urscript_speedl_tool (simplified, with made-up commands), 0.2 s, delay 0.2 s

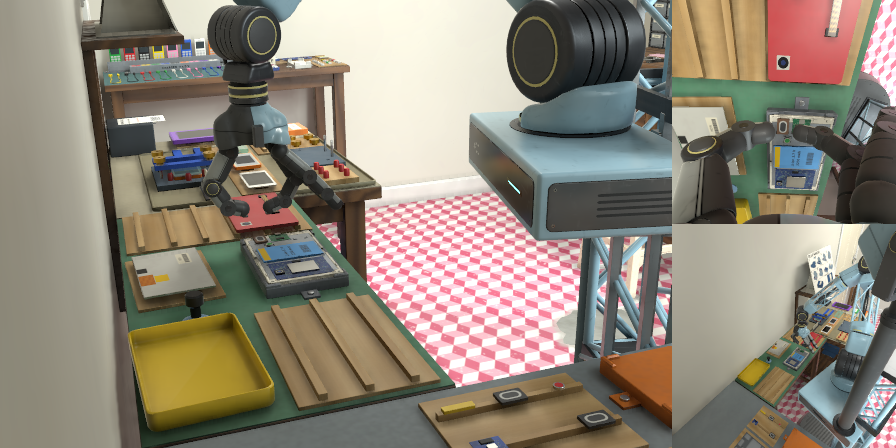R -141 378 1151, -1 100 1, 96 0 29, 21, tips 0 -23 158, 30 121 160, 0 21 160, -30 123 158. Base. Camera 442, -1 33 94, 100 4 0

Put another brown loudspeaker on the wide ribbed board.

speedl(in_tool([-0.010, 0.001, 0.023, 0.00, 0.00, 0.00]), a=5)
rq_move(220)
set_thumb([0.000, 0.000, 0.000])
set_index([0.000, 0.000, 0.000])
set_middle([0.000, 0.000, 0.000])
set_ring([0.000, 0.000, 0.000])
set_base([0.000, 0.000, 0.00])
